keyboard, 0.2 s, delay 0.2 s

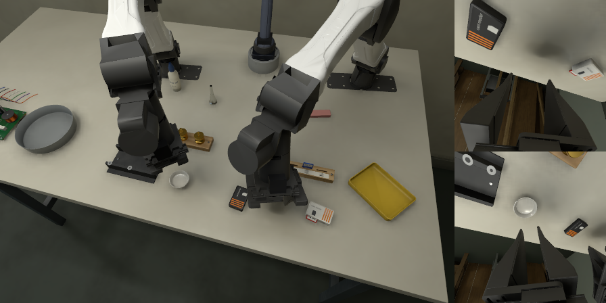R -157 524 337, 13 97 -19, 93 -6 35, 22. L 61 564 242, 3 87 -50, 100 -1 3, 53. Camera 1420, -5 83 55, 100 6 0

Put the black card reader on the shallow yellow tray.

R> a8 w4 i1 e1 L> a22 r1 w7 e8 j1
